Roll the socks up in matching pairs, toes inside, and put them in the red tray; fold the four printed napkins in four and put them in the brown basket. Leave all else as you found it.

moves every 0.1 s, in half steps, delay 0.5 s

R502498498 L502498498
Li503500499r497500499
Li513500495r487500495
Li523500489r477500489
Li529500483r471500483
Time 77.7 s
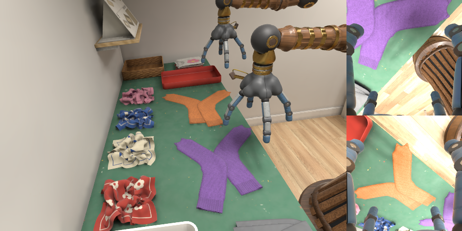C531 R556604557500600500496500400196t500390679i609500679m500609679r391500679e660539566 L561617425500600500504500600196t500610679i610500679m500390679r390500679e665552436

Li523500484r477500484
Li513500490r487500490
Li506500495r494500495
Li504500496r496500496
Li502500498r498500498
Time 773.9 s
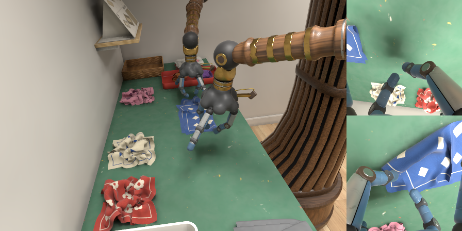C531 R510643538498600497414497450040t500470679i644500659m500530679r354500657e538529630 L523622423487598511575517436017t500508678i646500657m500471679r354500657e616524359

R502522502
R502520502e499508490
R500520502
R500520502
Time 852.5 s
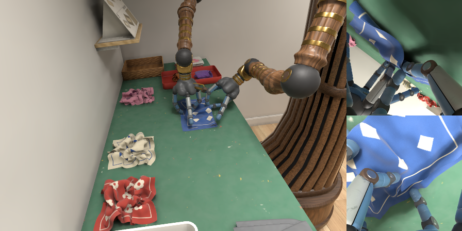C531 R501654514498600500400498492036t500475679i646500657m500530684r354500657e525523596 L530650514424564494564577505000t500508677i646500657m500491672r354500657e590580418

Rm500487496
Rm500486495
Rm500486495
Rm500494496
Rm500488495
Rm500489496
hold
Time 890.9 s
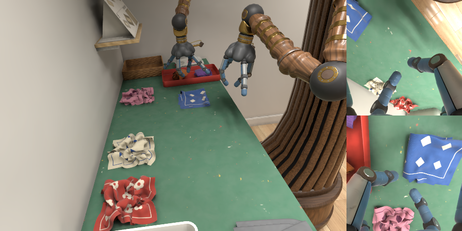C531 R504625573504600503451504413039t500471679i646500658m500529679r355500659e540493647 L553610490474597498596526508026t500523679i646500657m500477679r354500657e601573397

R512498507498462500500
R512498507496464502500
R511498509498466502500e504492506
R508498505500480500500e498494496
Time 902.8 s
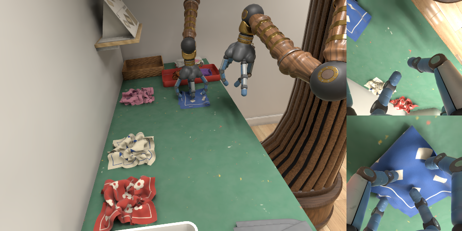C531 R510652555500600500508500400039t500471679i567500679m500529679r432500679e535518634 L553610490474597498596526508026t500523679i646500657m500477679r354500657e601572397

hold
hold
R501500510
R499500522
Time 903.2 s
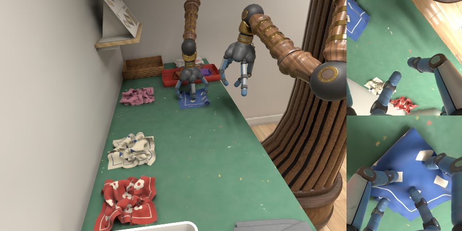C531 R511654556500600500508500400039t500471679i567500679m500529679r432500679e536520634 L553610490474597498596526508026t500523679i646500657m500477679r354500657e601572397

R500500526
R500500526
R500500526
R500500526e513508519
R499500524e520516525
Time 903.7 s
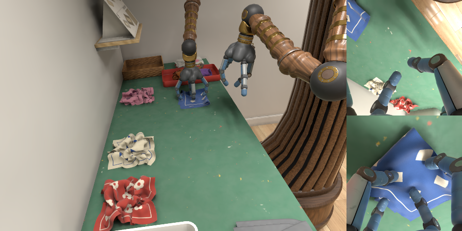C531 R511654557500600500508500400039t500471679i567500679m500529679r432501679e537519635 L553610490474597498596526508026t500523679i646500657m500477679r354500657e601572397

R499500524e519516523
R500500526e513506517
R499500524e509502513
R501500514
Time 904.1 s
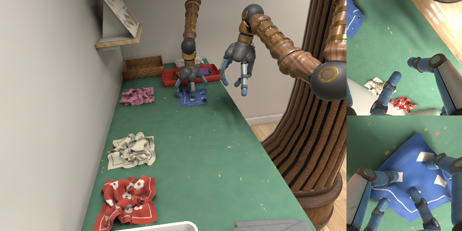C531 R510654562500600500508500400039t500471679i567500679m500529679r433501679e539519640 L553610490474597498596526508026t500523679i646500657m500477679r354500657e601572397

hold
hold
hold
hold
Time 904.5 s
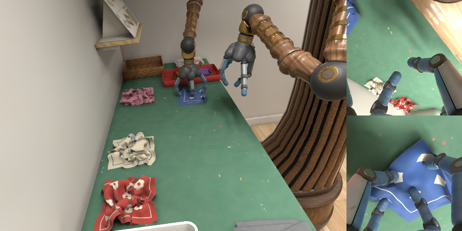C531 R510654568500600500508500400039t500471679i567500679m500529679r433501679e543521644 L553610490474597498596526508026t500523679i646500657m500477679r354500657e601572397

R502490500
R502480500
R502476500
R502476500
R502474500
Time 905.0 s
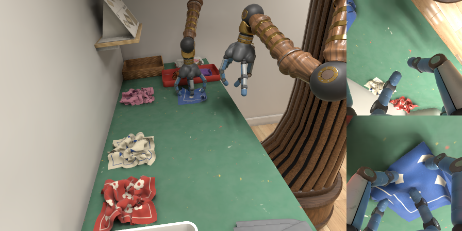C531 R510655569500600500508500400039t500471679i567500679m500529679r433501679e543521645 L553610490474597498596526508026t500523679i646500657m500477679r354500657e601573397

R500476502
R499480520
R497486542e511478523
R497488554
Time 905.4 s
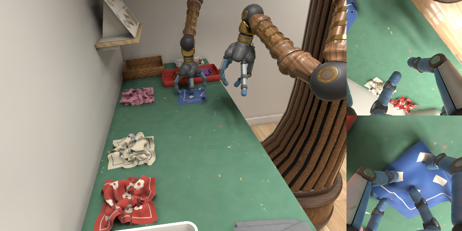C531 R510651569500600500508500400039t500471679i567500679m500529679r433501679e543518646 L553610490474597498596526508026t500523679i646500657m500477679r354500657e601573397

R499488550
R500492532
hold
hold
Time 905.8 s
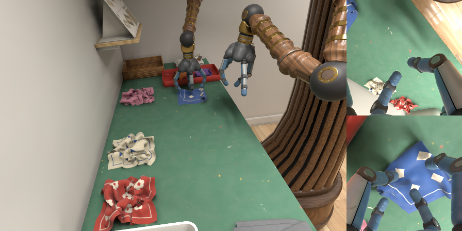C531 R509646572500600500508500400039t500471679i567500679m500529679r433501679e545513650 L553610490474597498596526508026t500523679i646500657m500477679r354500657e601572397

hold
hold
R502498500i515500500r483500500
Ri516500500
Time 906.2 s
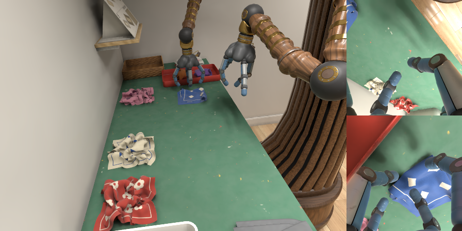C531 R509645581500600500508500400039t500471679i567500679m500529679r433500679e548511655 L553610490474597498596526508026t500523679i646500657m500477679r354500657e601572397

Ri517500499r482500499
Ri518500498r482500498
Ri517500497r482500497
Ri517500496r482500496
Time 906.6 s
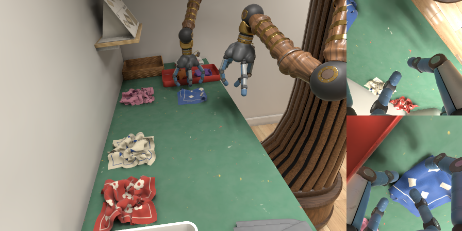C531 R509645581500600500508500400039t500471679i567500679m500529679r432500679e547511654 L553610490474597498596526508026t500523679i646500657m500477679r354500657e601572397

Ri517500495r483500495
Ri517500495r483500494
Ri516500495r483500493
Ri512500496r486500494
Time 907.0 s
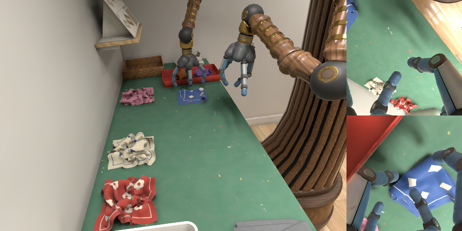C531 R509645581500600500508500400039t500471679i590500678m500529679r408500678e547511655 L553610490474597498596526508026t500523679i646500657m500477679r354500657e601572397

Ri510500497r490500496
Ri508500497r493500498
R502500498i507500498r494500498
R504510498498500500500i506500498r495500498
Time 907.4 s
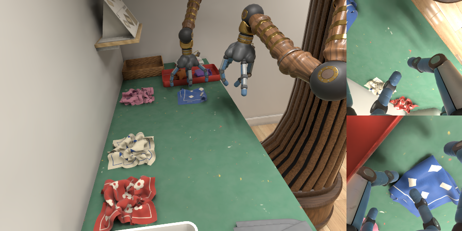C531 R509645581500600500508500400039t500471679i611500672m500529679r387500673e547511654 L553610490474597498596526508026t500523679i646500657m500477679r354500657e601572397

R504522496i506500498r494500498
R504528496496500500500i506500497r495500498
R504526498i506500497r495500498
R504522500i506500497r496500498
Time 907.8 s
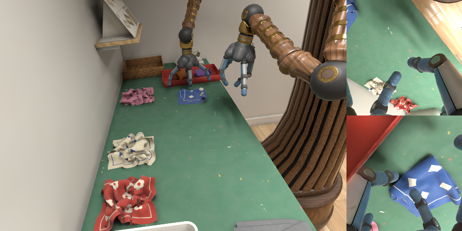C531 R509645581500600500508500400039t500471679i624500668m500529679r374500667e547511654 L553610490474597498596526508026t500523679i646500657m500477679r354500657e601572397

R502518498
R502514498
R504512498e496508492
R502508500e496504492
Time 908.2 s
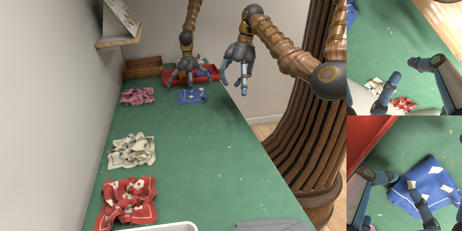C531 R509650580500600498508498400039t500471679i631500665m500529679r367500665e549516654 L553610490474597498596526508026t500523679i646500657m500477679r354500657e601572397

hold
hold
hold
Rt500510501
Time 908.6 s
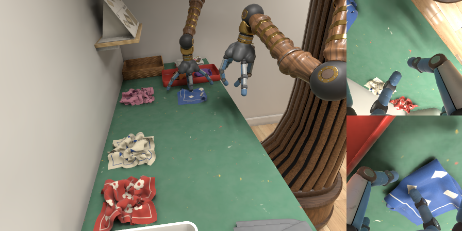C531 R509654580500600498508498400039t500471679i636500663m500529679r363500663e548518653 L553610490474597498596526508026t500523679i646500657m500477679r354500657e601572397

Rt500511500
Rt500512499
Rt500513498
Rt500513497
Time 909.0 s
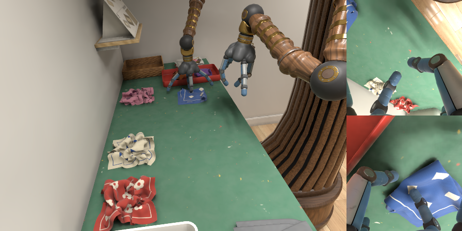C531 R509655580500600498508498400039t500471679i636500663m500529679r363500663e548518653 L553610490474597498596526508026t500523679i646500657m500477679r354500657e601572397

Rt500513496
Rt500506498
hold
Rt500499501
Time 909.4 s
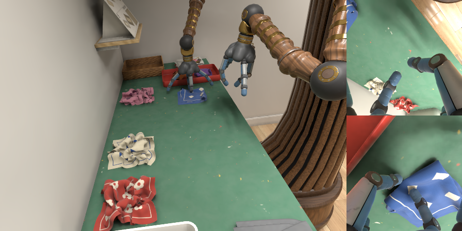C531 R509655580500600498508498400025t500485679i636500663m500529678r363500663e548518653 L553610490474597498596526508026t500523679i646500657m500477679r354500657e601572397

hold
hold
hold
R502500500492500498500
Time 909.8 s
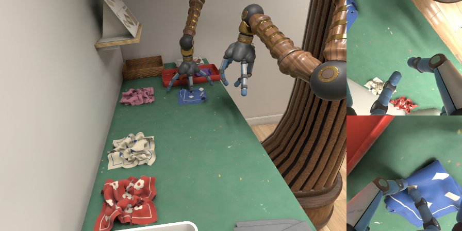C531 R509655580500600498508498400015t500495677i636500663m500529678r363500663e548518653 L553610490474597498596526508026t500523679i646500657m500477679r354500657e601572397

R502502502486500499500
R500502504484500499500
R500502504486500499500
R500502502490500501500
R502500500496500500500
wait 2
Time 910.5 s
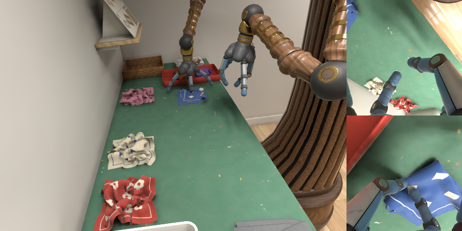C531 R509655580501600491508491401015t500495677i636500663m500529678r363500663e552520657 L553610490474597498596526508026t500523679i646500657m500477679r354500657e601572397

R502500498t500503497m500493500
Rm500491499
Rm500490498
Rm500488496
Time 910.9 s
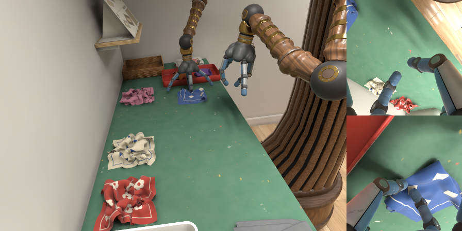C531 R509655581501599485508485401014t500496676i636500663m500529678r363500663e554521658 L553610490474597498596526508026t500523679i646500657m500477679r354500657e601572397

Rm500488495
Rm500488495
Rm500488494
Rm500488494
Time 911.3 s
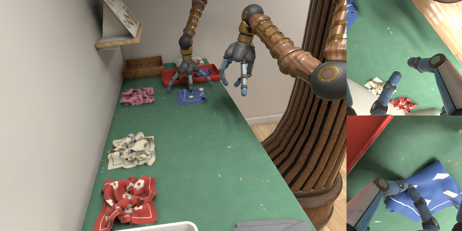C531 R509656581501599485508485401005t500499673i636500663m500524678r363500663e554521658 L553610490474597498596526508026t500523679i646500657m500477679r354500657e601572397

Rt500501500m500488494
Rm500488494
Rm500487493
hold
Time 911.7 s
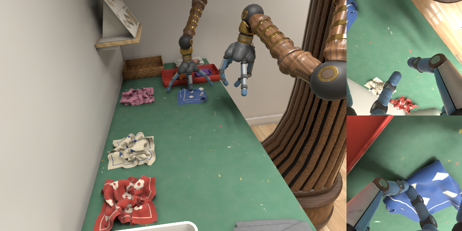C531 R509656581501599485508485401000t500499673i636500663m500513675r363500663e554521658 L553610490474597498596526508026t500523679i646500657m500477679r354500657e601572397

Rm500486492
hold
R502498500
R502488498m500486491
R502478496m500486491
R502470494m500486491
R502470494e492478500
R503470492
R503470492m500486491
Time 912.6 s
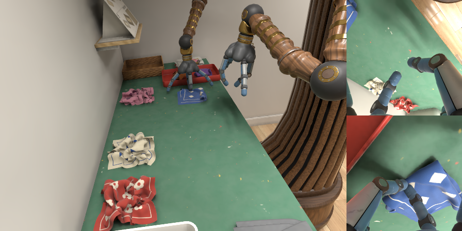C531 R509655580501599485508485401000t500495676i636500663m500510675r363500663e554520659 L553610490474597498596526508026t500523679i646500657m500477679r354500657e601572397

R502470494
R502472494
R502482496
hold
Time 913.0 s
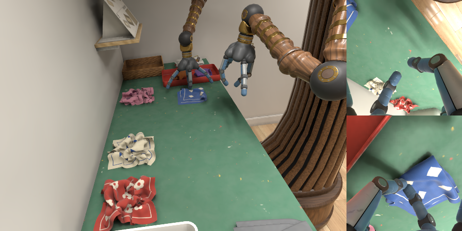C531 R509649579501599485508485401000t500494676i636500663m500509675r363500663e553516660 L553610490474597498596526508026t500523679i646500657m500477679r354500657e601572397

hold
Rt500491501m500502503
Rt500489501
Rt500489500m500503503
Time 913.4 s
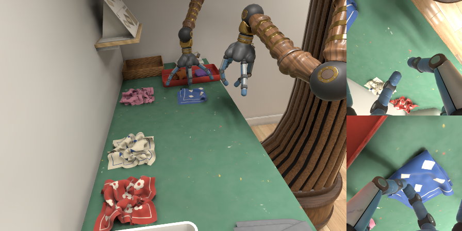C531 R509643578501599485508485401000t500494676i636500663m500509675r363500663e553513660 L553610490474597498596526508026t500523679i646500657m500477679r354500657e601572397

Rt500489500m500503502
Rt500488499
Rt500488499
Rt500485501
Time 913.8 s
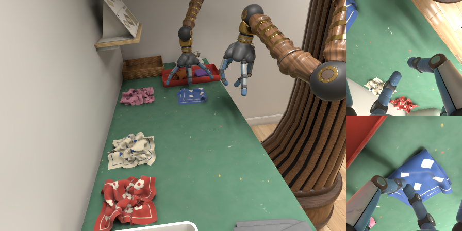C531 R509643578501599485508485401003t500487677i636500663m500510677r363500663e553513660 L553610490474597498596526508026t500523679i646500657m500477679r354500657e601572397

Rt500482503
Rt500481503
hold
Rt500494500
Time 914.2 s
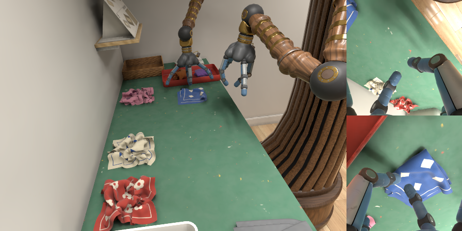C531 R509643578501599485508485401020t500473676i636500663m500512678r363500663e553513660 L553610490474597498596526508026t500523679i646500657m500477679r354500657e601572397

hold
R502502498
R503514492506500502500
R505526484512500501500
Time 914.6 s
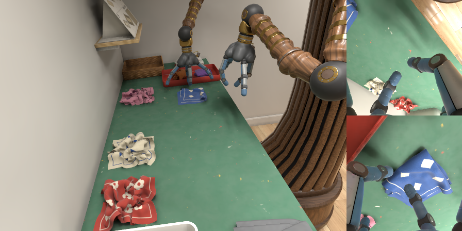C531 R509643578501599485508485401041t500452679i636500663m500512679r363500663e553513660 L553610490474597498596526508026t500523679i646500657m500477679r354500657e601572397

R505532482514500501500
R503530482514500501500
R503518488e478510469
hold
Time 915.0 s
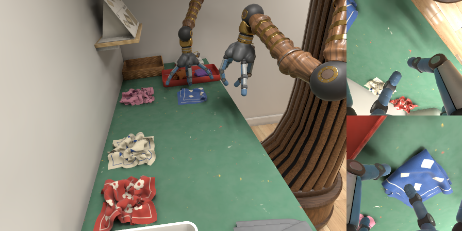C531 R509645578501599487508487401043t500450679i636500663m500512679r363500663e552514659 L553610490474597498596526508026t500523679i646500657m500477679r354500657e601572397

hold
R502498502
hold
hold
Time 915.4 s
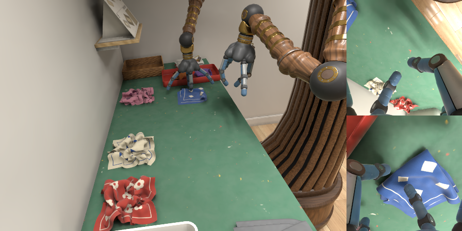C531 R510651574501600496508496400043t500450679i636500663m500512679r363500663e547517651 L553610490474597498596526508026t500523679i646500657m500477679r354500657e601572397

R502506498
R502512500
R502516500502500502500
R502514500
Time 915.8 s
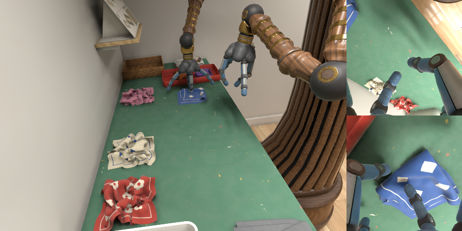C531 R510651575501600496508496400043t500450679i636500663m500512679r363500663e547517651 L553610490474597498596526508026t500523679i646500657m500477679r354500657e601572397

R504508498
hold
hold
Rt500509504
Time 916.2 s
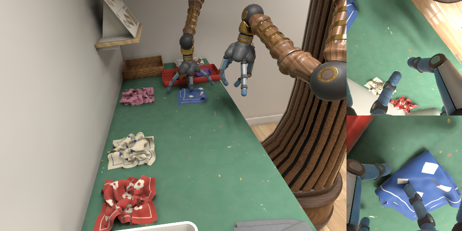C531 R510653575500600496508496400043t500450679i636500663m500512679r363500663e546519651 L553610490474597498596526508026t500523679i646500657m500477679r354500657e601572397

hold
hold
hold
hold
hold
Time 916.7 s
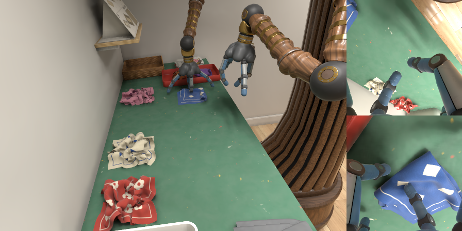C531 R510655575500600497508497400043t500450679i636500663m500512679r363500663e546519650 L553610490474597498596526508026t500523679i646500657m500477679r354500657e601572397

hold
hold
hold
Rt500487499
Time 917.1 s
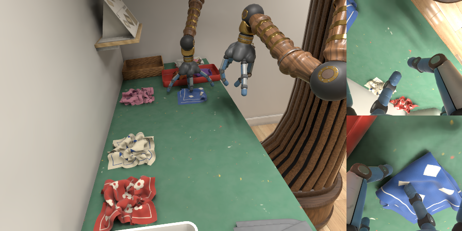C531 R510654575500600498508498400038t500454683i636500663m500512679r363500663e546519650 L553610490474597498596526508026t500523679i646500657m500477679r354500657e601572397

Rt500486498
Rt500486498
Rt500483499
Rt500487501
Rt500494504
Rt500508505
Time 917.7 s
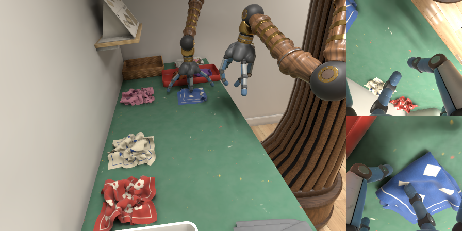C531 R510654575500600498508498400042t500451682i636500663m500512679r363500663e546519649 L553610490474597498596526508026t500523679i646500657m500477679r354500657e601572397

hold
hold
R504508498496500498500
hold
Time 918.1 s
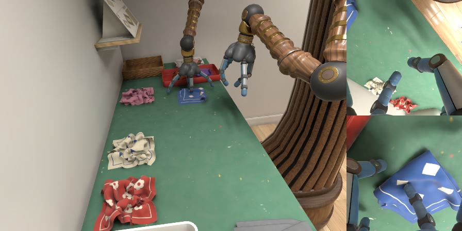C531 R510654574500600497508497400055t500438681i636500663m500512679r363500663e546519650 L553610490474597498596526508026t500523679i646500657m500477679r354500657e601572397

hold
R504508496502500500500
R504506494508500502500
R503504492512500501500
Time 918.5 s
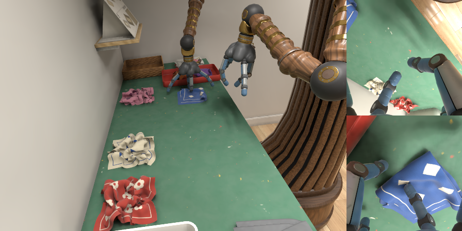C531 R510653575500600499508499400050t500443685i636500663m500512679r363500663e546519649 L553610490474597498596526508026t500523679i646500657m500477679r354500657e601572397

R504500494514500501500
hold
hold
R502498500500500500500
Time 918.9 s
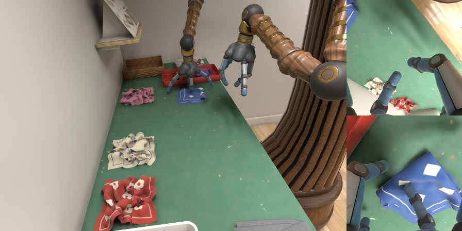C531 R510654575500600502508502400050t500443685i636500663m500512679r363500663e543519647 L553610490474597498596526508026t500523679i646500657m500477679r354500657e601573397

hold
R502500500t500517496
Rt500519494
hold
